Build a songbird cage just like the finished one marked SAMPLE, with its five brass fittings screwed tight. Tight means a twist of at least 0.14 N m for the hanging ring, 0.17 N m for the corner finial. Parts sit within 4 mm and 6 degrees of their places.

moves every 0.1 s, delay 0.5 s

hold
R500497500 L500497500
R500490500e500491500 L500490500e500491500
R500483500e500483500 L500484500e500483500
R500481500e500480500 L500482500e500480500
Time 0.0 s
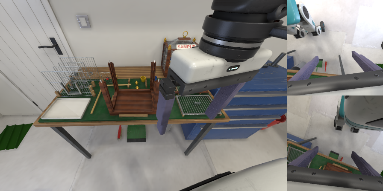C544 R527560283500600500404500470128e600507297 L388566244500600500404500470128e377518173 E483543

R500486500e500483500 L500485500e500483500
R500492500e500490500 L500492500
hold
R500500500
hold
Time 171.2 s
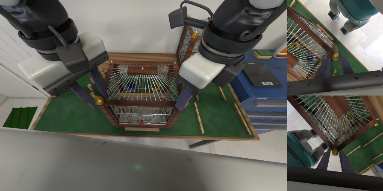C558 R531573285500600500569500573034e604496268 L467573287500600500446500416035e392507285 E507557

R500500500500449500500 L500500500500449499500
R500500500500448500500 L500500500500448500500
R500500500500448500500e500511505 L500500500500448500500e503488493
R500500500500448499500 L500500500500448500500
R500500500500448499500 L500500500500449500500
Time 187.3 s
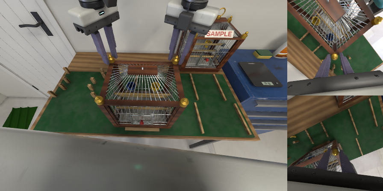C558 R533571333500600501587501452034e587498280 L468571334499600500451500413035e404515296 E507557

R500500500500444499500 L500500500500445500500
R500500500500445500500 L500500500500445500500e501491497
R501500500500445500500 L500500500500445500500
R500500500500445500500 L500499500500445501500
R499501500500445500500e500505502 L500500500500445500500
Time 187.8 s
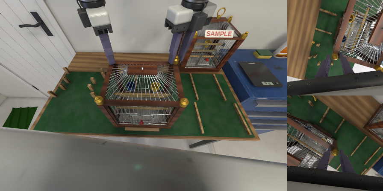C558 R533571333500600501586500551034e589504282 L467571334500600500550500414035e404512296 E507557

R500501500500445500500 L500500500500444500500
R500500500500445499500 L500500500500444501500
R500500500500445499500 L500500500500445501500e503489497
R500500500500444500500 L500500500500445500500
R500500500500444500500 L500500500500445500500
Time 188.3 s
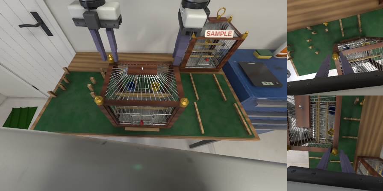C558 R533571333500600500500500600034e590509283 L468571334500600499600500500035e404508294 E507557

R500500500500445500500 L500500500500445500481
R500500500500445500500 L500500500500447501500
R500500500500446499482e499503501 L500500499500456501500
R500500500501449499500 L500500500500476500500
R500500500501459500500 L500500500
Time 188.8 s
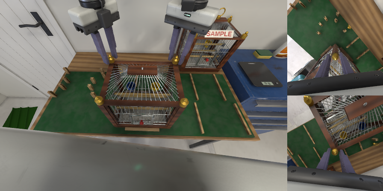C558 R533571333500600500413499550034e590512285 L468571334500600499550501587035e405503293 E507557

R500500500500478500500
hold
hold
hold
R501500500500500500490
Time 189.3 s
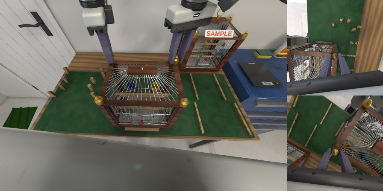C558 R533571333500600501411500455024e590515285 L468571334500600500481500598024e406500291 E507557

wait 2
R501500500500521500500 L500500500500522500500e500500500
R501500500500543500500 L500500500500543500500
R500500500500552500500 L500500500500551500500
R500500500500553500500e499492498 L500500499500552500500
R500500500500552501500 L500500499500552500500
R500500500500551501500 L500500499499552500500
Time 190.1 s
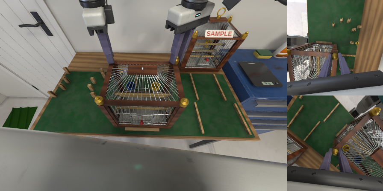C558 R533571333500600501414500448024e591516285 L468571334500600500485500599024e406500291 E507557

R500500500500552500500 L500500499499552500500
R499500500500552501500 L500500499500552500500e498506502
R499500500500552501500 L500500499500551500500
R499500500500552501500 L500500499499551500500
R499500501500552500500e498491497 L500500499499552500500
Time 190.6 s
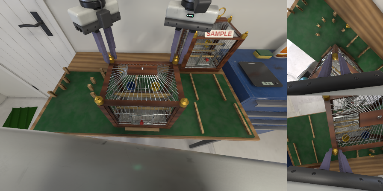C558 R533571333500600501409500540024e590513285 L468571334499600500572500569024e405504293 E507557

R499500501500551500500 L500500499499552500500
R499500501501551501500 L499500499499552500500e499505501
R499500501501552501500 L499500499499552500500
R499500501500552500500 L499500499499552500500
R499500502500552500500 L499500499499552500500
